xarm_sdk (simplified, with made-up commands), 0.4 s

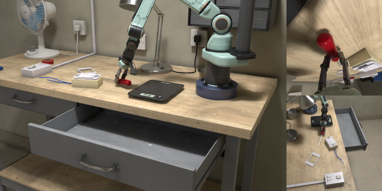R 361 -213 185, 20 -44 -87, 91 41 0, 25. Camera 658 1141 617, -27 -90 -35, -96 29 0
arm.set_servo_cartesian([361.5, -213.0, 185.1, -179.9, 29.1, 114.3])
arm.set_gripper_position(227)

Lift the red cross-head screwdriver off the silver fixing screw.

arm.set_servo_cartesian([360.4, -211.1, 176.0, -179.9, 27.9, 114.3])
arm.set_gripper_position(458)
